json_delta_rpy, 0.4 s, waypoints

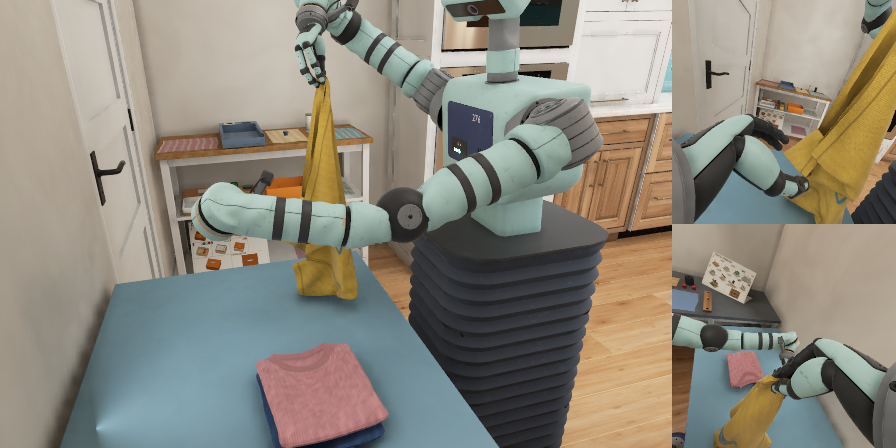R 412 -30 504, -24 25 -94, 72 69 0, 0, tips 11 35 105, 18 41 105, 4 43 106. L 522 44 260, -78 -36 -51, -40 92 -4, 50, tips 13 -8 104, 18 -70 105, 3 -71 105. Base. Camera 616 884 588, -22 -90 -39, -97 25 -2

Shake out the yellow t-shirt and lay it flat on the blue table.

{"right": {"position": {"x": -19.9, "y": 22.4, "z": 0.0}, "rotation": {"roll": 0.0, "pitch": 0.1, "yaw": 3.7}, "thumb": {"thumb_x": 5.2, "thumb_y": 29.3, "thumb_z": -15.8}, "index": {"index_x": -2.9, "index_y": -18.4, "index_z": -10.5}, "middle": {"middle_x": 0.4, "middle_y": -11.6, "middle_z": -6.4}}, "left": {"position": {"x": -32.7, "y": -0.4, "z": -1.5}, "rotation": {"roll": 4.9, "pitch": -8.2, "yaw": -12.5}, "grip": 0.63, "thumb": {"thumb_x": 0.0, "thumb_y": 0.1, "thumb_z": 0.0}, "index": {"index_x": 0.4, "index_y": -0.7, "index_z": -0.6}, "middle": {"middle_x": 0.0, "middle_y": -0.1, "middle_z": 0.0}}, "base": {"forward": -0.1, "left": -0.1, "turn_left": 0.0}}
